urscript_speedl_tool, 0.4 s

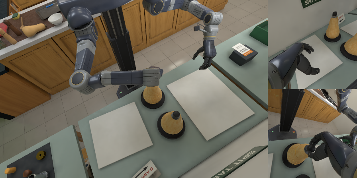R 18 623 392, 0 100 0, 21 0 98, 25, tips 15 27 124, 24 67 125, 6 67 125, -10 40 65, -21 39 58. L 306 650 514, -34 93 -10, -29 0 96, 70, tips 15 -5 124, 24 -89 125, 6 -89 125, -10 -40 66, -21 -39 60. Base. Camera 866, -12 87 48, 99 14 0

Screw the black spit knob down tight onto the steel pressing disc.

speedl(in_tool([0.000, 0.001, 0.000, 0.01, -0.01, 1.73]), a=5) # right
rq_move(230) # right
set_thumb([0.001, 0.009, -0.003]) # right
set_index([0.000, -0.003, -0.003]) # right
set_middle([-0.002, -0.005, -0.002]) # right
set_ring([0.000, 0.000, -0.006]) # right
set_little([0.001, 0.000, -0.006]) # right
speedl(in_tool([0.000, 0.000, 0.000, 0.00, 0.00, 0.00]), a=5) # left
rq_move(70) # left
set_thumb([0.000, 0.000, 0.000]) # left
set_index([0.000, 0.000, 0.000]) # left
set_middle([0.000, 0.000, 0.000]) # left
set_ring([0.000, 0.000, 0.000]) # left
set_little([0.000, 0.000, 0.000]) # left
set_base([0.000, 0.000, 0.000])
